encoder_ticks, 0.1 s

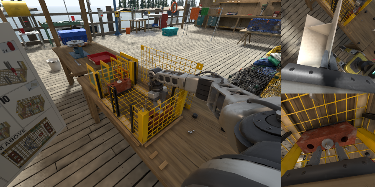R joints 59 54 -67 54 -104 93 -2, 441 -483 864, -26 0 -96, 0 -100 0, 44. L joints 116 43 -65 105 -62 104 18, 362 128 1300, 19 -29 -94, -83 -56 0, 3. Torso joints 468. Base. Head -40 36. Camera 107 -56 1357, 62 -52 -59, -64 -77 0
2718,2666,1291,2667,869,3106,2022,44,3369,2540,1305,3241,1340,3232,2250,3,468,0,0,2048,1593,2458

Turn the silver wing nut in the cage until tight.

2716,2662,1290,2671,869,3104,2029,44,3370,2539,1305,3241,1340,3234,2250,0,468,0,0,2048,1593,2457
